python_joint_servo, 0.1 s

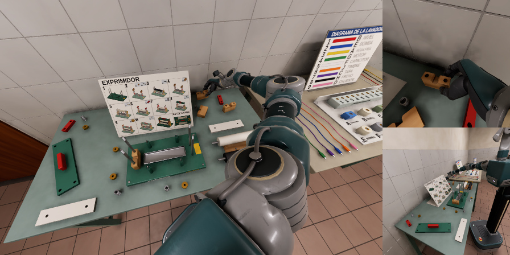R joints 54 77 -77 53 140 -33 -17, 541 -607 53, 25 43 -87, 87 -50 0, 19, tips 15 28 124, 24 62 125, 6 62 125, -10 40 62, -21 40 57. Torso joints 691. Base. Head -44 53. Camera 106 -58 603, 43 -41 -80, -69 -72 0
arm.servo_j([0.942, 1.346, -1.352, 0.917, 2.448, -0.570, -0.289])
arm.gripper.move(0.019)
arm.move_thumb(0.015, 0.028, 0.124)
arm.move_index(0.024, 0.062, 0.125)
arm.move_middle(0.006, 0.062, 0.125)
arm.move_ring(-0.010, 0.040, 0.062)
arm.move_little(-0.021, 0.040, 0.057)
torso.move(0.691)
base.move(0.000, 0.000, 0.000)
head.move(-0.761, 0.931)

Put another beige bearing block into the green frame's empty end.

arm.servo_j([0.946, 1.348, -1.353, 0.922, 2.444, -0.571, -0.283])
arm.gripper.move(0.004)
arm.move_thumb(0.018, 0.050, 0.117)
arm.move_index(0.022, 0.049, 0.122)
arm.move_middle(0.005, 0.055, 0.121)
arm.move_ring(-0.010, 0.040, 0.059)
arm.move_little(-0.021, 0.040, 0.055)
